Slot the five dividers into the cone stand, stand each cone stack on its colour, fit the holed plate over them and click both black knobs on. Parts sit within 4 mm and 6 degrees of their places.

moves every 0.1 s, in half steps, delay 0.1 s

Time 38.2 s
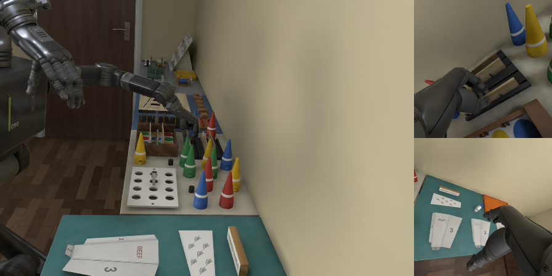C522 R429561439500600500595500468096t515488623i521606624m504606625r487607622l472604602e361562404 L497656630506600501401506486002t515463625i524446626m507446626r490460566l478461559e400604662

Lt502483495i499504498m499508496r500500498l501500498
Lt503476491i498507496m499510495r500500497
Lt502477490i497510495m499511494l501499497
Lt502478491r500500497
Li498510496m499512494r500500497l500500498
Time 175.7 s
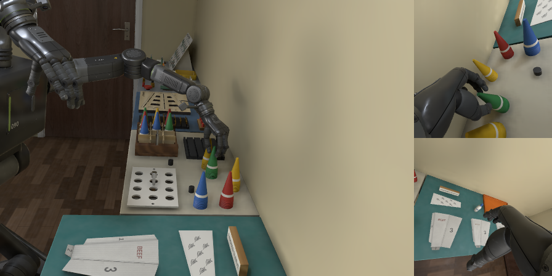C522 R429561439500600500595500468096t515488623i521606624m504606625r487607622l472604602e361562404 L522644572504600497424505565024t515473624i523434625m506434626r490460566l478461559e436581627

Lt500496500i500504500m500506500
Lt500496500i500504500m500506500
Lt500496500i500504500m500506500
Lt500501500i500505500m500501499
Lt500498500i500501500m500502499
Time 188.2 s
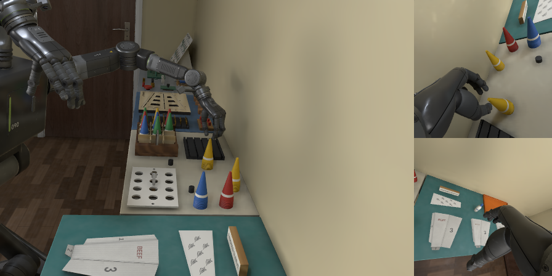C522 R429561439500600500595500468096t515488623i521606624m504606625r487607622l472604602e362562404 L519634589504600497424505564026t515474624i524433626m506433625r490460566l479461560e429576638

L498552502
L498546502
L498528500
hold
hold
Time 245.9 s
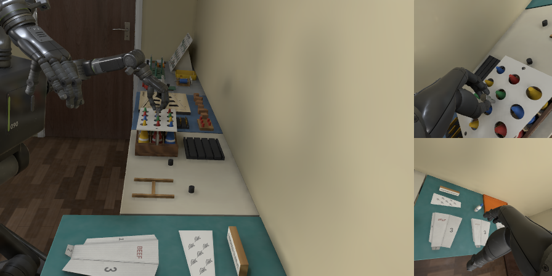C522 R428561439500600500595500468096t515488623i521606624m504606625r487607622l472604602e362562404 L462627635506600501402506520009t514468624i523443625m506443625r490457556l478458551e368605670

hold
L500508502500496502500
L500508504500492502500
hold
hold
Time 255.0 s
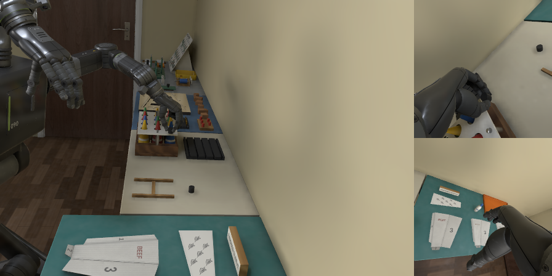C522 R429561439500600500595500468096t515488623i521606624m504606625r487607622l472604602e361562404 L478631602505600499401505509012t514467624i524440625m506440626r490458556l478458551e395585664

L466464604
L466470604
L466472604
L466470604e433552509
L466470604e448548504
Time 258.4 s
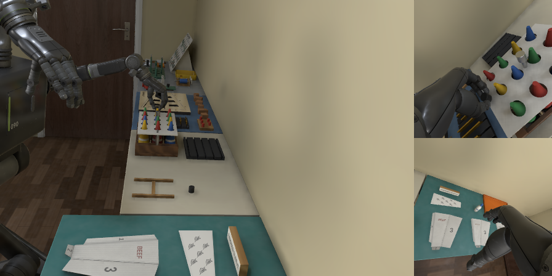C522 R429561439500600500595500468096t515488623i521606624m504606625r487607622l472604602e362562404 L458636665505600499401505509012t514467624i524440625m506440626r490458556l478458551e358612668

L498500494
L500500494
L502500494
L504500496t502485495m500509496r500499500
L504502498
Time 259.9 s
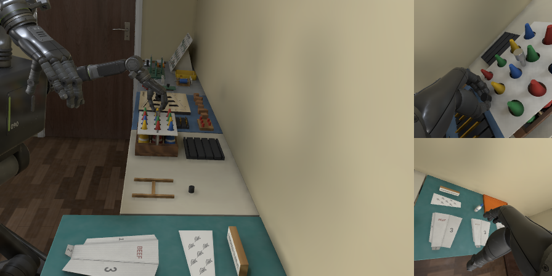C522 R429561439500600500595500468096t515488623i521606624m504606625r487607622l472604602e362562404 L458638665505600500401505509014t514469624i524440625m506440625r490457556l478458551e357612668

Lt500502500i500497500m500498500
Lt500504500i500496500m500496500
Lt500503500i500496500m500496500
Lt500501500r500502504l500501501
Lt501500500r500501504l500502505
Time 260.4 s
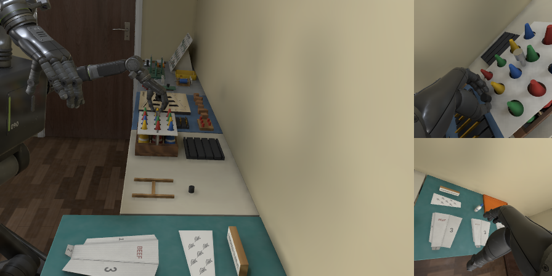C522 R429561439500600500595500468096t515488623i521606624m504606625r487607622l472604602e362562404 L458639665505600499401505509023t514473624i524435625m506435626r490457556l478458551e357612668

Lr500502507l500501504
L500488500l501501506
L500478500r500501505
L502472498r500500502l501501504
L502474498r500500502l500500502
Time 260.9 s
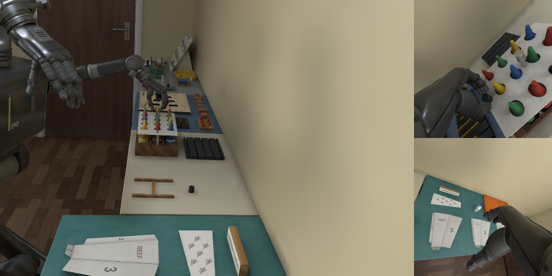C522 R429561439500600500595500468096t515488623i521606624m504606625r487607622l472604602e362562404 L458637665505600499401505509024t515473624i524434625m506434626r490460564l479460557e357612668

L502484498l500500501
hold
L500498498
Lt500497500i500503500m500503500
Lt500495500i500505500m500505500
Lt500495500i500505500m500505500
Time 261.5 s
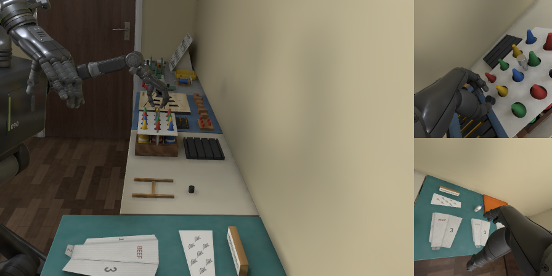C522 R429561439500600500595500468096t515488623i521606624m504606625r487607622l472604602e362562404 L458634665505600499401505509023t515472624i524435625m506434626r490460566l479461559e358611668

Lt500495500i500505500m500506500
Lt500495500i500505500m500506500
Lt500495500i500505500m500506500
Lt500495500i500506500m500506500
Lt500495500i500506500m500506500
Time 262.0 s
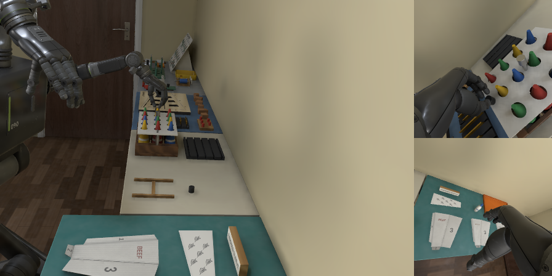C522 R429561439500600500595500468096t515488623i521606624m504606625r487607622l472604602e362562404 L458634665505600499401505509006t515465625i524443626m506444626r490460566l479461559e358611668

Lt500495500i500505500
Lt500495500
Lt500495499i499504499m500503499
L500506498t501491497i498506498m500505497r500500498l500500498e500508498
L502514498t500493497i499504498m500504498r500500497l501500497
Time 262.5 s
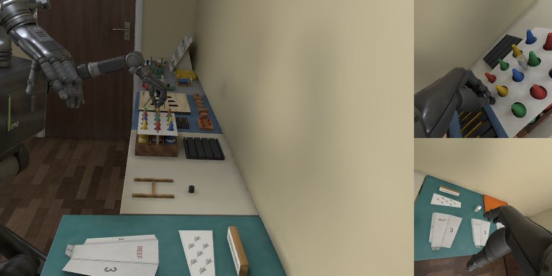C522 R429561439500600500595500468096t515488623i521606624m504606625r487607622l472604602e362562404 L458634665505600499401505509000t515458625i524449626m506449626r490460566l479461559e358611668

L502520498t500497499i500502499m500501499
L500524500t500495498i499503499m500502499r500500497l500499498
L500532500t501489496i498506498m500505497l500499498
L500536502t501487495i498508497m500506497r500500497l500500498
L502538502t502487495i498507497r500500497l500499498
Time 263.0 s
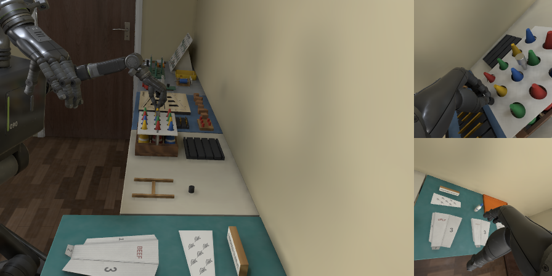C522 R428561439500600500595500468096t515488623i521606624m504606625r487607622l472604602e362562404 L458635665507600500401507509000t515457624i524450625m506450625r490460562l479460555e358612668

Ll500499498
Lr500499497l500499498
Ll500499498
Ll500499498
L502530502t501491497i499505498m499505498r499499499
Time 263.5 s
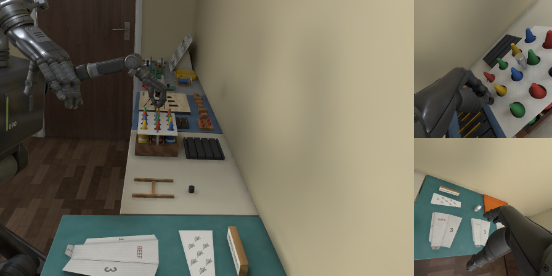C522 R428561439500600500595500468096t515488623i521606624m504606625r487607622l472604602e362562405 L458635665507600500401507509000t515456623i524450625m507450625r490459557l478458552e358611668

L502518502t501493498i499504499m499504499r499499499
L502506502t501494499i499503499m499503499
L500496500t501495499r500499500
L500490500t501497499i499501499m500501499l501501501
Lt500504500i501493501m500494500r500501504
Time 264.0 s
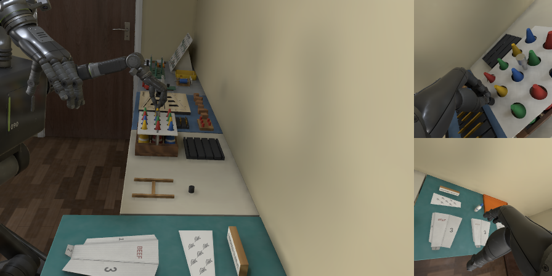C522 R429561439500600500595500468096t515488623i521606624m504606625r487607622l472604602e362562404 L459635665505600500401505509000t515457624i524450625m506450625r490458557l478458551e359611668

Lt500513500i501488500m500486500r500503505l500501504
Lt500516500i501485500m500484500r500501505l501502507
L500498498i499489499r500500503
Lt500506500i499494500m500495500r500500502l500501504
Lr500500502
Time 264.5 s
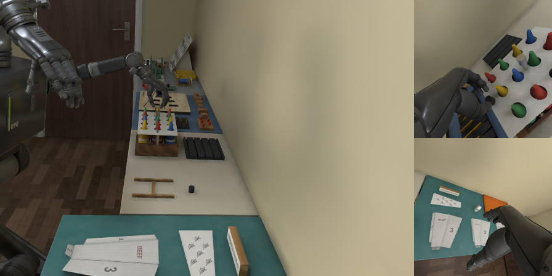C522 R429561439500600500595500468096t515488623i521606624m504606625r487607622l472604602e362562404 L458634665505600499401505509024t515473624i524434625m506433625r490459563l479461559e358611668

Lr500500502l500500501
L500504498r500500502e500508498
L500514498r500500502
L500520498
L500524498
L500518498
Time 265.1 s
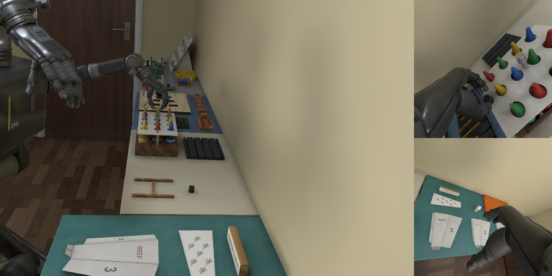C522 R429561439500600500595500468096t515488623i521606624m504606625r487607622l472604602e362562404 L458636665505600499401505509025t515473624i524433626m506433625r490460566l479461559e358612668

hold
hold
hold
Lt500495500i500506500m500505500
hold
Li500506500m500505500
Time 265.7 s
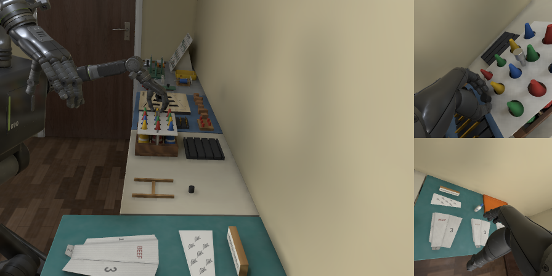C522 R429561439500600500595500468096t515488623i521606624m504606625r487607622l472604602e362562404 L458639665505600499401505509020t515471624i524436626m506436625r490460566l479461559e357612668

Lt500501500i500506500m500505500
Li500506500m500505500
Li500506500m500500499
Lt500495499i499502499m500501499r500500499l500500499
Lr500500498l500500498
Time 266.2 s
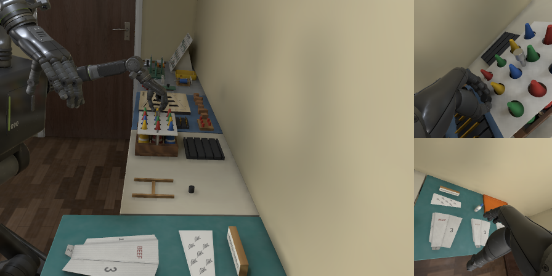C522 R429561439500600500595500468096t515488623i521606624m504606625r487607622l472604602e362562404 L458639665505600499401505509015t515471624i524443626m506440626r490460566l479461559e357612668

L500498500r500500497
L500494500i500502499r500500497l500500498
L502492500t500497499r500499498l500499498
L502490498m500502499
L500490498
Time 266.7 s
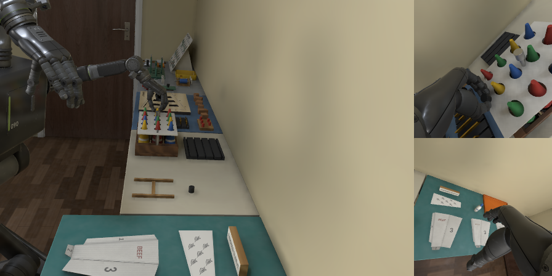C522 R429561439500600500595500468096t515488623i521606624m504606625r487607622l472604602e362562404 L458639665505600499401505509014t515470624i524442626m506439625r490459562l478460556e357612668

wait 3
Lt500498500i500501500m500501500
Lt501500500i500499500m500501500
Lt500501500m500499500
Lt500502500i500498500m500498500
Lt500503500i500498500m500497500
Lt500503500i500497500m500497500
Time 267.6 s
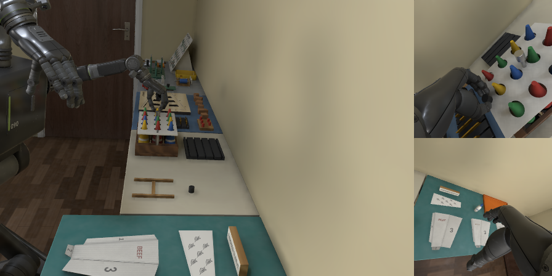C522 R429561439500600500595500468096t515488623i521606624m504606625r487607622l472604602e362562404 L458638665505600499401505509018t515472624i524440626m506437625r490459562l478460556e357612668

Lt500505500i500491500m500494500r500500502l500500501
Lt500502500l500500502
Lr500501503
Lr500500502
L500486498r500500502l500500501
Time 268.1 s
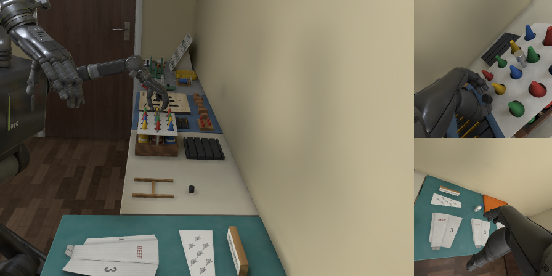C522 R429561439500600500595500468096t515488623i521606624m504606625r487607622l472604602e362562404 L458638665505600499401505509029t515475624i524431626m506432625r490459565l478460558e357612668

L500464498r500500501
L503440492e520492503
L507424484l501501501
L515424463500502500500
L525434436500504500500
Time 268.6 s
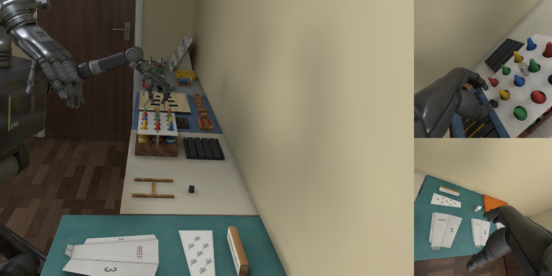C522 R429561439500600500595500468096t515488623i521606624m504606625r487607622l472604602e362562404 L459626663505600499401505509029t515475624i524431626m506432625r490459566l478460559e361610669

L530462412500506500500
L535492398500506500500
L538516394500506500500
L540530395500506500500
L540532395500508500500
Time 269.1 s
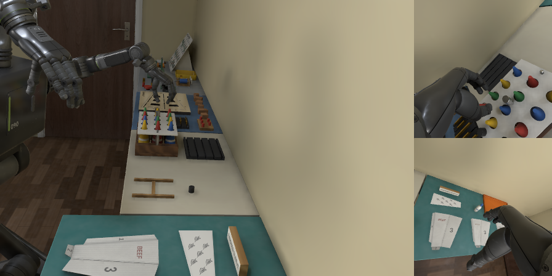C522 R429561439500600500595500468096t515488623i521606624m504606625r487607622l472604602e362562404 L468623638505600500401505514029t515475624i524431626m506432625r490459566l479461559e373599670

L538532394
L538532396500506500500
L538532394500506500500
L538532396500508500500e576456477
Re496498500 L536530396498506498500e580452470
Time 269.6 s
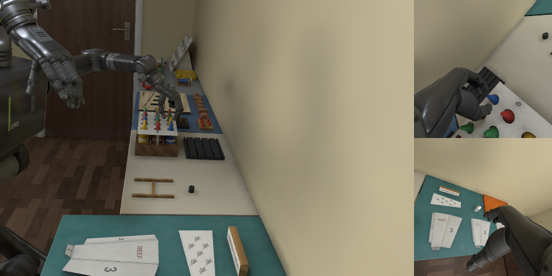C522 R429561439500600500595500468096t515488623i521606624m504606625r487607622l472604602e362562404 L477630615504600500402504519029t515475624i524431626m506432625r490459566l479461559e386591668

L536532396498506498500
L538532396500506498500
L538530396500506500500
L538530396500506500500
L536530396498506500500e585480432
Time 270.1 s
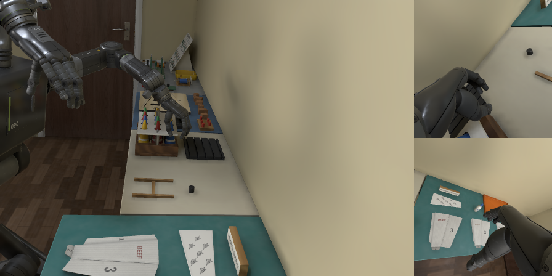C522 R429561439500600500595500468096t515488623i521606624m504606625r487607622l472604602e361562404 L487638589505600499403505524029t515475624i524431626m506432625r490459566l479461559e408580657

L538532396498506498500e586482424
L537530398500506498500
L535532398500506498500
L536528396500506498500
L535530398500506500500
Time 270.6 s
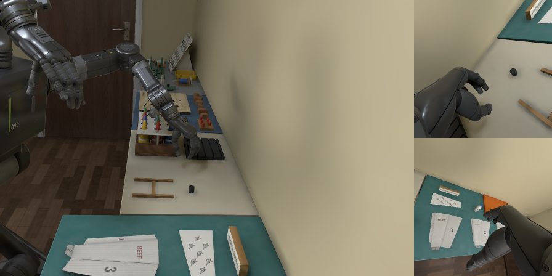C522 R429561439500600500595500468096t515488623i521606624m504606625r487607622l472604602e361562405 L496647563505600499405505530029t515475624i524431626m506432625r490459566l479461559e428577638

L535530400498506500500e555512406
L533532404498506498500
L528532424500506498500
L515536453
L507526482
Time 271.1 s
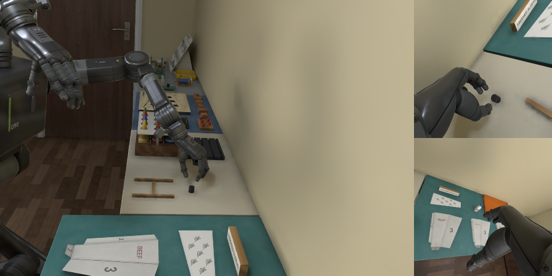C522 R429561439500600500595500468096t515488623i521606624m504606625r487607622l472604602e361562404 L505657540504600499406504535029t515475624i524431626m506432625r490459566l479461559e442583614

L500512496
hold
L498498502
hold
hold
hold
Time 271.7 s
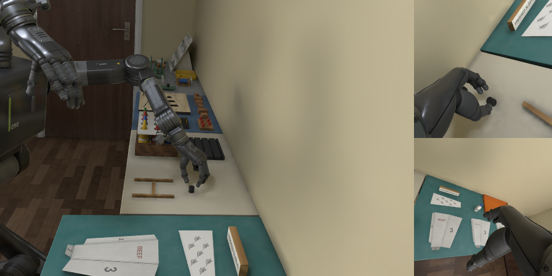C522 R429561439500600500595500468096t515488623i521606624m504606625r487607622l472604602e361562404 L505658539505600499406505534029t515475624i524431626m506432625r490459566l479461559e443584614

L498498504
L498498506
hold
hold
hold
L496510502
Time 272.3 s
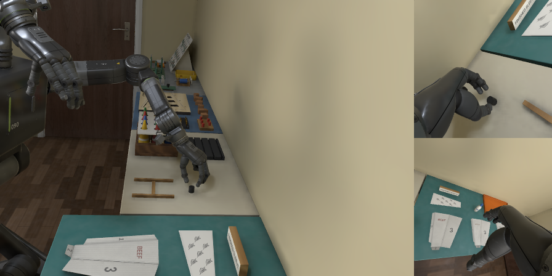C522 R429561439500600500595500468096t515488623i521606624m504606625r487607622l472604602e361562404 L505659540505600499406505535029t515475624i524431626m506432625r490459566l479461559e443584614

L494522504
L494528504
L498524502
L498516502
hold
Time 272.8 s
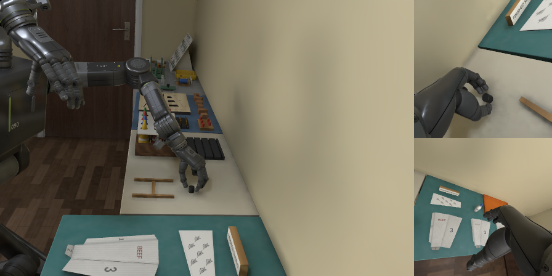C522 R429561439500600500595500468096t515488623i521606624m504606625r487607622l472604602e361562404 L504664540505600499406505534029t515475624i524431626m506432625r490459566l479461559e443588614

hold
Lt500497500i499505500m500503500
Lt500495500i499507500m500505500
Lt500495500i500507500m500505500
Lt500495500i500507500m500505500
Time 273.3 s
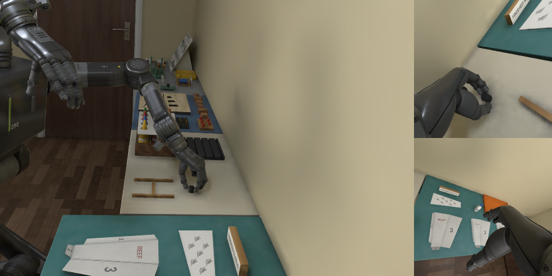C522 R429561439500600500595500468096t515488623i521606624m504606625r487607622l472604602e361562404 L504664540505600499406505534021t515472624i523436626m506435625r490459566l479461559e443588614

Lt500496500i500507500m500505500
Lt500496500i500507499m500505500
Lt500501500i500502499m500505500
Lt500496499i499504499m500502499
Lt501489497i499506498m500503498r500500498l500500499
